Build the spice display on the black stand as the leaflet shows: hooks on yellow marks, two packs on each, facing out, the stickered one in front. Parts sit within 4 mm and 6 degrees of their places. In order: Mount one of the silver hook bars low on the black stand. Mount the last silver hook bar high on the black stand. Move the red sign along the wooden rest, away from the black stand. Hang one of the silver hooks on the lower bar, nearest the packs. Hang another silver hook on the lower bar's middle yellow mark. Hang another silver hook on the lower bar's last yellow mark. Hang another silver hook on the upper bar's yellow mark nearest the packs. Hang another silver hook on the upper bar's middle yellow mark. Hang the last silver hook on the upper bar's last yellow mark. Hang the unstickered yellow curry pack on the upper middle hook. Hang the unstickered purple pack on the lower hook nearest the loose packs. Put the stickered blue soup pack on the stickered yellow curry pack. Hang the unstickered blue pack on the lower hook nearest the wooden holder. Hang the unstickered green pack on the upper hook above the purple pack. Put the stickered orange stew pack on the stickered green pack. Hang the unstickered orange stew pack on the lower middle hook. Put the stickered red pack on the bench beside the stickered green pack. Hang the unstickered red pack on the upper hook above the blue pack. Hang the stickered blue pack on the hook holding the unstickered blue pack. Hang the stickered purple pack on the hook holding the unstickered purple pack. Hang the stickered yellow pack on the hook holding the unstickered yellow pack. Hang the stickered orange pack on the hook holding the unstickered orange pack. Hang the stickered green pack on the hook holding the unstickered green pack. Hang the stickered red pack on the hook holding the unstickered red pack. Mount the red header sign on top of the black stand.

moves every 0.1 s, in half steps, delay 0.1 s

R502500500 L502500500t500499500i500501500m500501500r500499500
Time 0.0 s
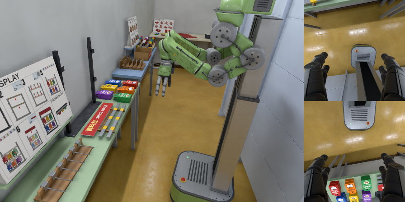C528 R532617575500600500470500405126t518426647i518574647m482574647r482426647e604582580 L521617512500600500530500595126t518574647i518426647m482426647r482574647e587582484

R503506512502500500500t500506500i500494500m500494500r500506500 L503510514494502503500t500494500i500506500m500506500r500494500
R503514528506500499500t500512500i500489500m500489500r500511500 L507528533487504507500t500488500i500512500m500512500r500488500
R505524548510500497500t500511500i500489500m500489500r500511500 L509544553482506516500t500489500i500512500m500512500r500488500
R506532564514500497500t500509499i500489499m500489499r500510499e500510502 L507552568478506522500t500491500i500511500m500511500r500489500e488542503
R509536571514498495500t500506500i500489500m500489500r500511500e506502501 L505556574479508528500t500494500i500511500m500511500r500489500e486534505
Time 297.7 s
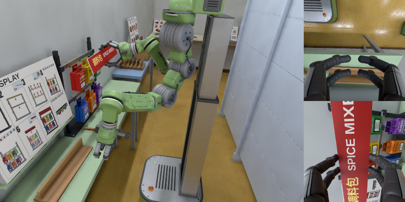C528 R438567509404525512525597497069t518456646i518541647m482541647r482456646e531599552 L457646403483599502487500401015t518515630i518485631m482485631r482516631e518602457

R453416508504500534500
R435426511504500530500
R419442513503500524500
R409460516502500516500
R407476516501498508500
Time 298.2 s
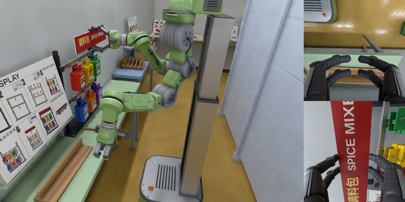C528 R419548512401502514502600500069t518456646i518541647m482541647r482457646e523596546 L457646403483599502487500401015t518515630i518485631m482485631r482516631e518602457

R411488514
R431494511
R453496510
R477498507
hold
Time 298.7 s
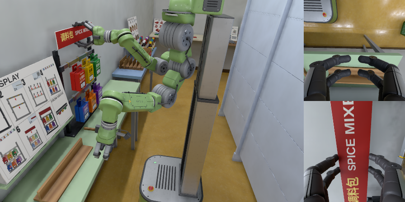C528 R403546514401500513500600500069t518456646i518541647m482541647r482457646e513593544 L457646403483599502487500401015t518515630i518485631m482485631r482516631e518602457

hold
hold
R488506504498500500500e501490504 Le500488502
R476514503e496490503
R482520502498500500500e498498502
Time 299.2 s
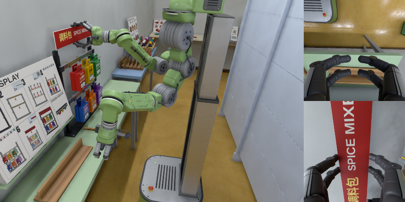C528 R400548514401500513500600499069t518456646i518541647m482541647r482456646e513591544 L457646403483599502487500401015t518515630i518485631m482485631r482516631e518600457

R496526503e504510503
R502522502e509510505
R504524501e509510505
R504514503e506506503
Re502502500
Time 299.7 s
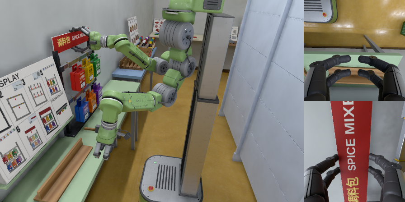C528 R399554514401500513500600499069t518456646i518541646m482541647r482456646e514594545 L457646403483599502487500401015t518515630i518485631m482485631r482516631e519600458

R504500501
hold
Rt500513499i500480497m500479497r500523497
Rt500504500i500493500m500493500r500508500
Rt500499500i500501500m500501500r500499500
Rt500499500i500501500m500501500r500499500
Rt500499500i500502500m500502500r500499500
Rt500498500i500502500m500502500r500499500
Rt500495500i500507500m500507500r500496500
Rt500493500i500508500m500508500r500494500
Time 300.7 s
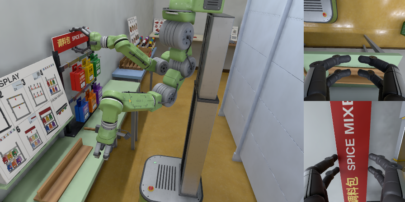C528 R399554514401500513500600499078t518451647i518545647m482545647r482452647e514594545 L457646403483599502487500401015t518515630i518485631m482485631r482516631e518600457

Rt500496500
Rt500499500r500498500
R506498503t500502500
R524498501
R544500496t500501500
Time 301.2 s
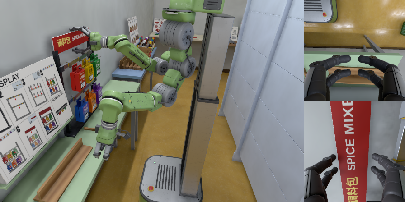C528 R401554514401500513500600499087t518449647i518551647m482551647r482448647e515594546 L457646403483599502487500401015t518515630i518485631m482485631r482516631e518600457

R565502489
R581504483
R590510478
R592514476
R587516474
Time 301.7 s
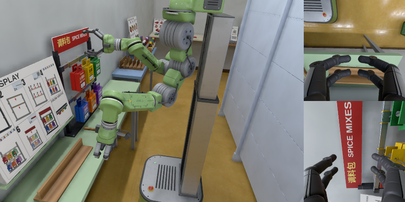C528 R424557508401500512500600499086t518449647i518551647m482551647r482448647e527598550 L457646403483599502487500401015t518515630i518485631m482485631r482516631e518600457

R580514477
R562510484
R545506488
R524502495
hold
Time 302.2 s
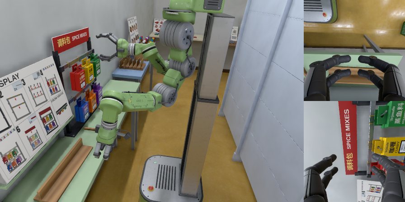C528 R436559504401500512500600499086t518449647i518551647m482551647r482448647e532599552 L457646403483599502487500401015t518515630i518485631m482485631r482516631e518600457

hold
hold
hold
hold
hold
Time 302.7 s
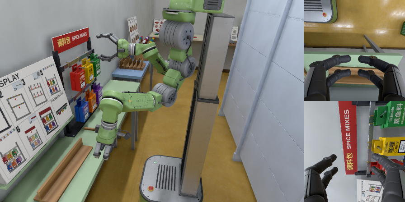C528 R436559504401500513500600499086t518449647i518551647m482551647r482448647e532599552 L457646403483599502487500401015t518515630i518485631m482485631r482516631e518600457

R503498504
hold
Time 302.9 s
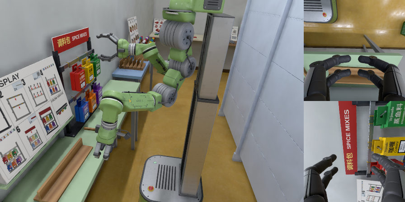C528 R436559504401500513500600499086t518449647i518551647m482551647r482448647e532599552 L457646403483599502487500401015t518515630i518485631m482485631r482516631e518600457

hold
hold
hold
hold
hold
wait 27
done
